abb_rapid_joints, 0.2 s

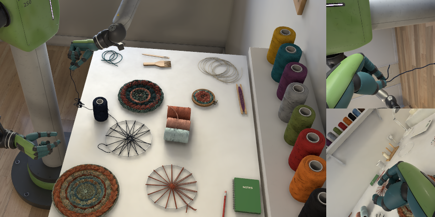R joints -34 71 -1 112 66 24 82, 470 -343 240, 53 85 -4, 85 -53 1, 13, tips 15 27 124, 15 66 125, 6 44 75, -10 40 66, -21 39 59. L joints 105 25 -117 108 -12 54 14, 331 -74 311, -7 -80 -59, 100 -9 1, 0, tips 15 -42 124, 17 -51 126, 7 -45 63, -10 -43 56, -22 -42 51. Camera 1244 -955 1408, -34 59 -73, 85 53 4
T_ROB_R: MoveAbsJ [-33.9,71.3,-1.4,112.2,65.9,24.1,81.9], vmax, fine, tool0;
T_ROB_R: g_MoveTo 12.8;
T_ROB_R: Set_thumb [15.1,27.2,124.2];
T_ROB_R: Set_index [15.4,66.1,125.4];
T_ROB_R: Set_middle [6.2,43.9,74.7];
T_ROB_R: Set_ring [-9.8,40.1,66.0];
T_ROB_R: Set_little [-20.9,39.5,59.3];
T_ROB_L: MoveAbsJ [105.5,25.0,-117.1,108.1,-11.5,53.7,14.3], vmax, fine, tool0;
T_ROB_L: g_MoveTo 0.0;
T_ROB_L: Set_thumb [14.8,-41.8,124.5];
T_ROB_L: Set_index [16.8,-51.3,125.6];
T_ROB_L: Set_middle [6.6,-44.9,62.6];
T_ROB_L: Set_ring [-10.0,-42.7,55.7];
T_ROB_L: Set_little [-21.8,-41.8,50.6];

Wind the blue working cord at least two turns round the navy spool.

T_ROB_R: g_MoveTo 12.6;
T_ROB_R: Set_thumb [14.7,27.8,124.2];
T_ROB_R: Set_index [15.0,65.5,125.4];
T_ROB_R: Set_middle [6.2,43.8,74.7];
T_ROB_R: Set_ring [-9.8,40.2,66.0];
T_ROB_R: Set_little [-20.7,39.5,59.4];
T_ROB_L: g_MoveTo 0.2;
T_ROB_L: Set_thumb [15.9,-52.8,120.5];
T_ROB_L: Set_index [18.5,-40.6,121.1];
T_ROB_L: Set_middle [6.6,-44.2,63.1];
T_ROB_L: Set_ring [-10.3,-42.3,56.1];
T_ROB_L: Set_little [-21.4,-41.8,50.5];
